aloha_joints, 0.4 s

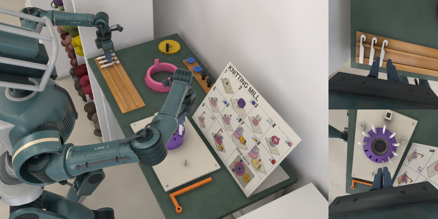R joints 108 23 -104 79 -73 86 -71, 524 -102 157, 0 0 -100, 82 58 0, 4. L joints 101 88 -106 107 -91 84 23, 372 460 61, 1 -1 -100, 8 -100 2, 20. Torso joints 321. Base. Camera 184 -861 1143, 23 63 -74, 94 -34 0
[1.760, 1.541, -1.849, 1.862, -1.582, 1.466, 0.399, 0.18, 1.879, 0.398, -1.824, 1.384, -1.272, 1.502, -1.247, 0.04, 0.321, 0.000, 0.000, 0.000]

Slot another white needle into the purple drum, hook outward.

[1.727, 1.537, -1.866, 1.853, -1.602, 1.426, 0.408, 0.18, 1.879, 0.399, -1.823, 1.383, -1.271, 1.503, -1.246, 0.00, 0.321, 0.000, 0.000, 0.000]
